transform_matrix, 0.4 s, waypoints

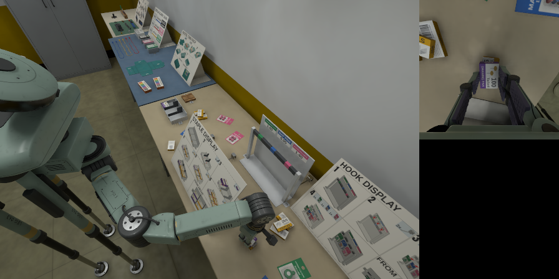R 789 -308 44, 0 0 -100, -81 -58 0, 37. Base. Camera 621 -539 847, 8 68 -73, 99 -13 -2
matrix: 0.585 -0.811 0.000 0.789 -0.811 -0.585 0.003 -0.308 -0.002 -0.002 -1.000 0.044; gripper: 0.037
base: 0.000 0.000 0.000

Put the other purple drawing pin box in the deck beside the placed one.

matrix: 0.578 -0.816 0.003 0.789 -0.816 -0.578 -0.001 -0.308 0.003 -0.002 -1.000 0.044; gripper: 0.000
